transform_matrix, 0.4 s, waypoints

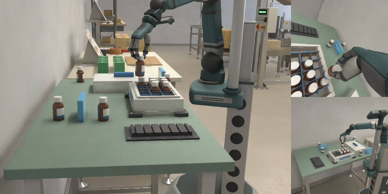R 312 452 201, 0 0 -100, 51 86 0, 21, tips 15 28 125, 21 64 126, 4 63 125. Base. Camera -110 1777 393, 28 -93 -26, -96 -29 2
matrix: -0.861 0.509 0.002 0.312 0.509 0.861 -0.003 0.452 -0.003 -0.002 -1.000 0.201; gripper: 0.021; thumb: 0.015 0.028 0.125; index: 0.021 0.064 0.126; middle: 0.004 0.063 0.125
base: 0.000 0.000 0.000

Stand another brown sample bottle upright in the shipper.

matrix: -0.878 0.478 0.002 0.294 0.478 0.878 -0.004 0.469 -0.004 -0.002 -1.000 0.173; gripper: 0.006; thumb: 0.016 0.040 0.122; index: 0.020 0.055 0.123; middle: 0.004 0.059 0.123
